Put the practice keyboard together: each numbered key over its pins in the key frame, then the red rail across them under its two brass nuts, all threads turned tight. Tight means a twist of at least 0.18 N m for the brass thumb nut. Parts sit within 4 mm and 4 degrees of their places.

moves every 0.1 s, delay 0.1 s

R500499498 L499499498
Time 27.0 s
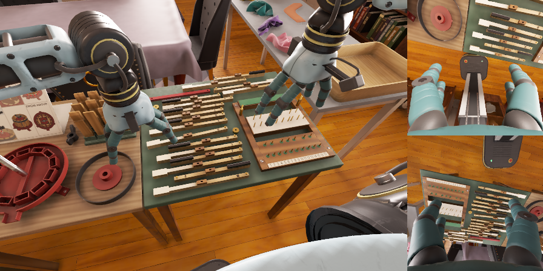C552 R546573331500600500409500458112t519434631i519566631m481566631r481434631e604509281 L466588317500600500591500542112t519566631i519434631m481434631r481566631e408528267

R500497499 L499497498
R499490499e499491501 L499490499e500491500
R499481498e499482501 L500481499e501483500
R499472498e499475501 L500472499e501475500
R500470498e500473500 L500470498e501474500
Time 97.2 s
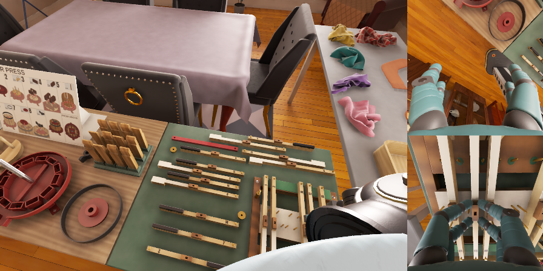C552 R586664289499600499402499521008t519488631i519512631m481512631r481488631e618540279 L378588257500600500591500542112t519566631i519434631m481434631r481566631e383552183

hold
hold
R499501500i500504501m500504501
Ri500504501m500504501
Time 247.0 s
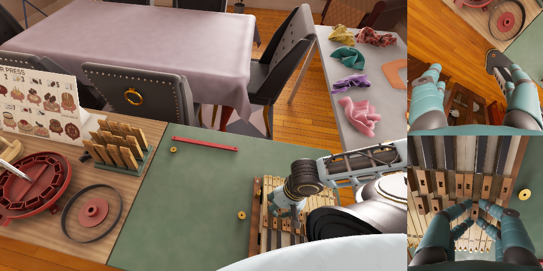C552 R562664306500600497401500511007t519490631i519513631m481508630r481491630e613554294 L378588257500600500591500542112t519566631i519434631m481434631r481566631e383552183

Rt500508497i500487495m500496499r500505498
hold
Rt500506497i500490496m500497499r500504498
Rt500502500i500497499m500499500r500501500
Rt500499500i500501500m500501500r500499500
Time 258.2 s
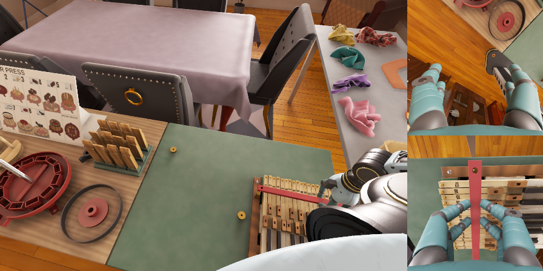C552 R597655309500600500478500402012t519487630i519515631m481515631r481487631e619537271 L378588257500600500591500542112t519566631i519434631m481434631r481566631e383552183

hold
hold
Rt500513495i500478489
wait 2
R499503501500499500500
R499506502
R499507502
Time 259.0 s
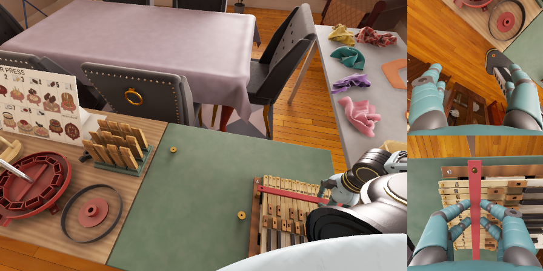C552 R597655309500600500478500402012t519486631i519515631m481515631r481486631e619538272 L378588257500600500591500542112t519566631i519434631m481434631r481566631e383552183

R500505501
R501504500
R500504499500499500500
R500504498
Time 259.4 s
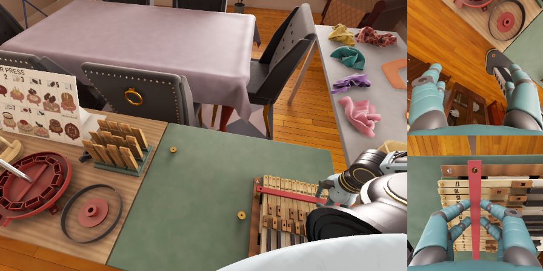C552 R597657310500600500479500402012t519486631i519515631m481515631r481486631e619539274 L378588257500600500591500542112t519566631i519434631m481434631r481566631e383552183

R499504498500498500500
R500503499500499501500
R500502500500501501500
hold
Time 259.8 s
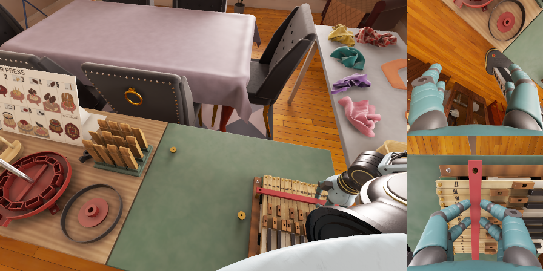C552 R597659309500600500480500402012t519486631i519515631m481515631r481486631e619539275 L378588257500600500591500542112t519566631i519434631m481434631r481566631e383552183

R501500500500502500500
hold
R500502499500500500500
R500505499
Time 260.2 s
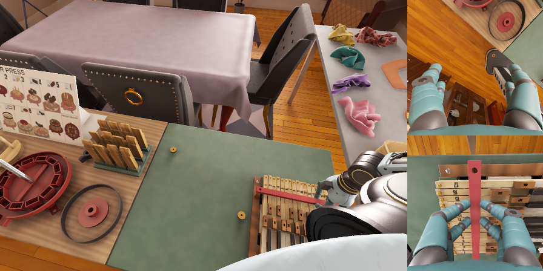C552 R597659310500600500478500402012t519486631i519514630m481515631r481486631e619540275 L378588257500600500591500542112t519566631i519434631m481434631r481566631e383552183

R500509499500499500500
R500510499
R500509499
R500506500
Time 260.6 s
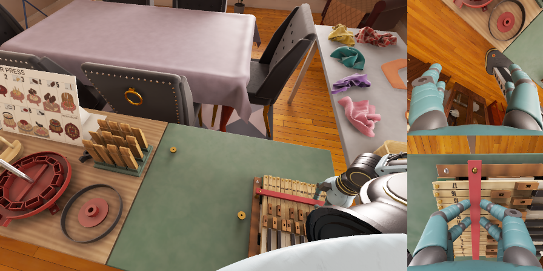C552 R597662309500600500479500402012t519486631i519514630m481515631r481486631e619541277 L378588257500600500591500542112t519566631i519434631m481434631r481566631e383552183

R500504500
hold
hold
R500500499
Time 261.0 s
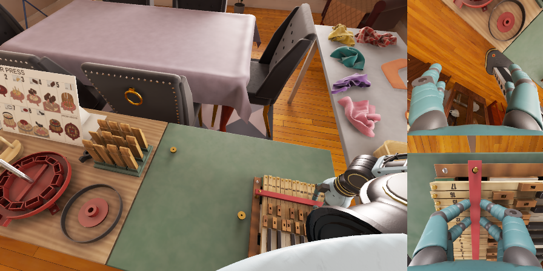C552 R597663309500600500479500402012t519486631i519514630m481515631r481486631e618542278 L378588257500600500591500542112t519566631i519434631m481434631r481566631e383552183

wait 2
Rt500510497i500483493m500483493r500517493
Rt500503499i500494498m500494498r500506498
Rt500499500i500501500m500501500r500499500
Rt500497500i500503500m500503500r500497500
Rt500496500i500504500m500504500r500496500
hold
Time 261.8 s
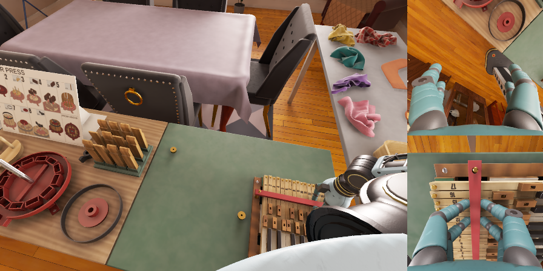C552 R597663309500600500479500402018t519483631i519517631m481517631r481483631e619542278 L378588257500600500591500542112t519566631i519434631m481434631r481566631e383552183

hold
Rt500499500r500498500
R500499499t500499500
R500495499
R500490499t500499500e502495489
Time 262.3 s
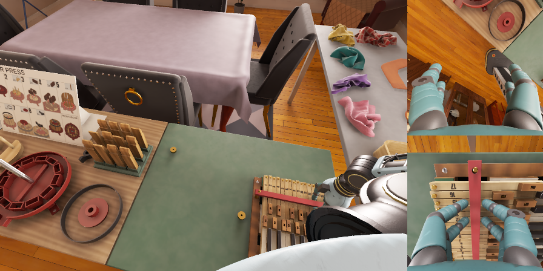C552 R597663309500600500479500402023t519481631i519519631m481519631r481480631e618542278 L378588257500600500591500542112t519566631i519434631m481434631r481566631e383552183

R500482499i500501500
R500474499t500494500i500506500m500506500r500494500
R500463499t500493500i500507500m500507500r500493500
R501454500
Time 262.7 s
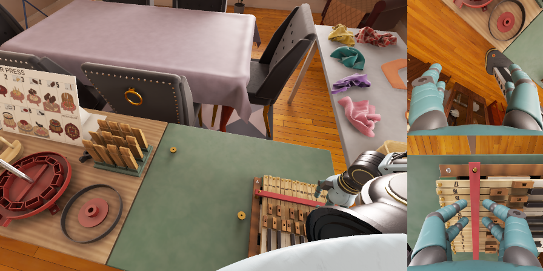C552 R597653309500600500479500402033t519475631i519524631m481524631r481476631e619538271 L378588257500600500591500542112t519566631i519434631m481434631r481566631e383552183

R500448500e496473464
R500446500e494474461
R500445499e491476462
R500445499e489478464
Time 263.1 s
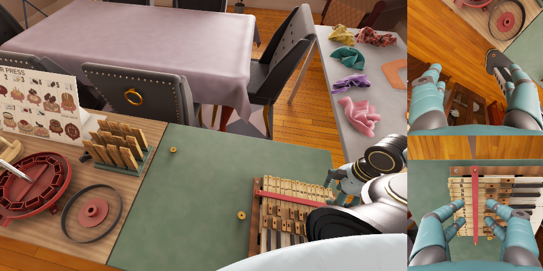C552 R597634310500600500479500402037t519473631i519526631m481526631r481474631e617528259 L378588257500600500591500542112t519566631i519434631m481434631r481566631e383552183

R500445499e488480465
R500448499e487484470
R500464500e491490479
R500482500
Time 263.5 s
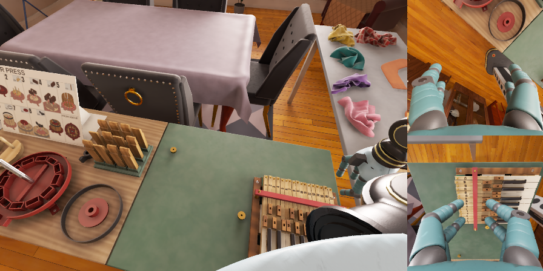C551 R597619309500600500479500402037t519473631i519526631m481526631r481473631e613522248 L378588257500600500591500542112t519566631i519434631m481434631r481566631e383552183

R500495500
hold
hold
hold
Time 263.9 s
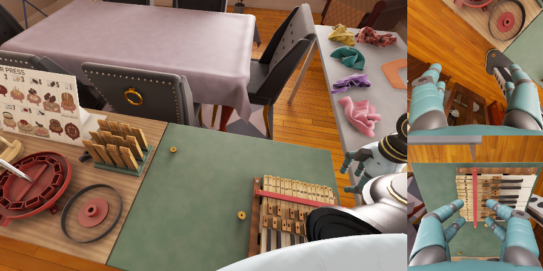C552 R597618309500600500479500402037t519473631i519526631m481526631r481473631e613522247 L378588257500600500591500542112t519566631i519434631m481434631r481566631e383552183

hold
B500500497
B500500489
B500501478
B500501466
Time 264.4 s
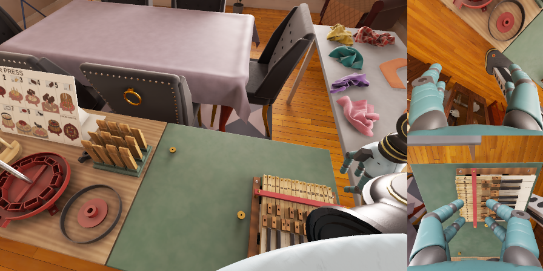C551 R597618309500600500479500402037t519473631i519526631m481526631r481473631e613522246 L378588257500600500591500542112t519566631i519434631m481434631r481566631e383552184

B499501455
B499500445
B499501437
B499501430
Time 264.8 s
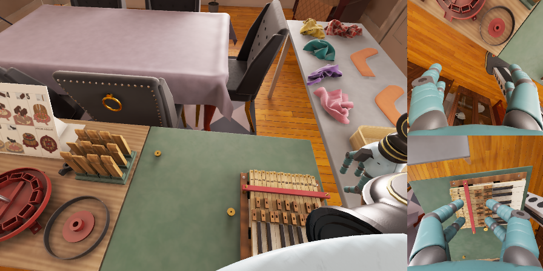C551 R597618309500600500479500402037t519473631i519526631m481526631r481473631e613522247 L378588257500600500591500542112t519566631i519434631m481434631r481566631e383552183

B499501424
B499501420
B499501418
B498501417
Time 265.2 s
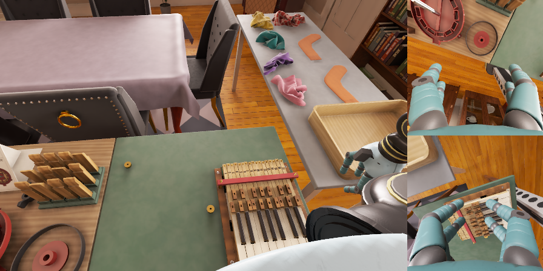C552 R597618309500600500479500402037t519473631i519526631m481526631r481473631e613522247 L378588257500600500591500542112t519566631i519434631m481434631r481566631e383552183

B499501419
B499501422
B499501428
B499501434
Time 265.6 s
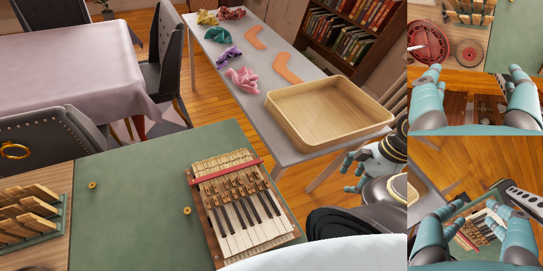C552 R597618309499600500479500402037t519473631i519526631m481526631r481473631e613522244 L378588257500600500591500542112t519566631i519434631m481434631r481566631e382552186

B499501443
B499500452
B499500462
B500500473
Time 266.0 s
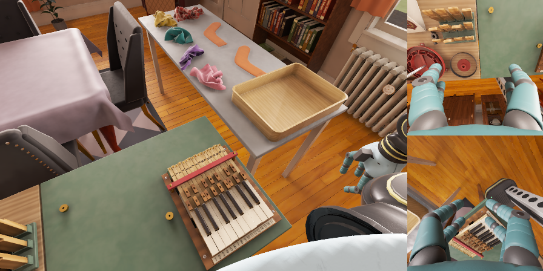C552 R597618309500600500479500402037t519473631i519526631m481526631r481473631e613522246 L378588257500600500591500542112t519566631i519434631m481434631r481566631e383552184

B500500486
hold
hold
hold
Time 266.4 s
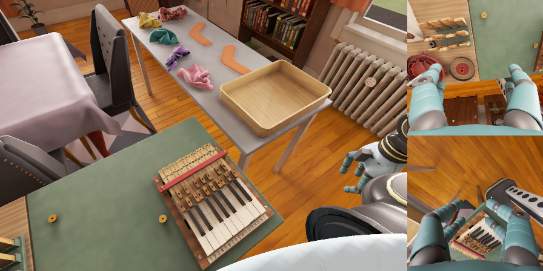C552 R597618309500600500479500402037t519473631i519526631m481526631r481473631e613522247 L378588257500600500591500542112t519566631i519434631m481434631r481566631e383552183

hold
hold
R492501501
R483503504
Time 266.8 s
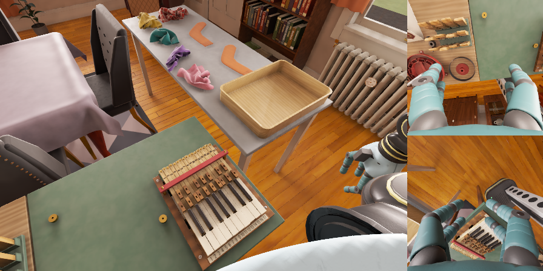C552 R596618309500600500479500402037t519473631i519526631m481526631r481473631e613522247 L378588257500600500591500542112t519566631i519434631m481434631r481566631e383552183

R471506513
R461508522500499500500
R445511527500498500500
R433512525500496500500
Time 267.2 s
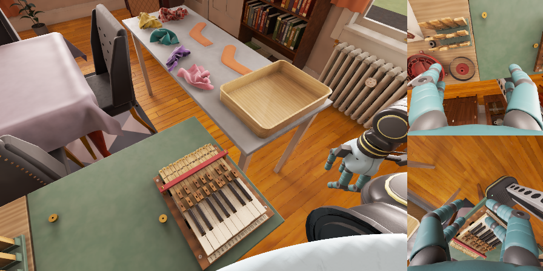C551 R581621317500600499481499402037t519473631i519526631m481526631r481473631e616526260 L378588257500600500591500542112t519566631i519434631m481434631r481566631e383552183

R423511518501496500500
R419510511501496501500
R417509503501496501500
R418509497500495501500
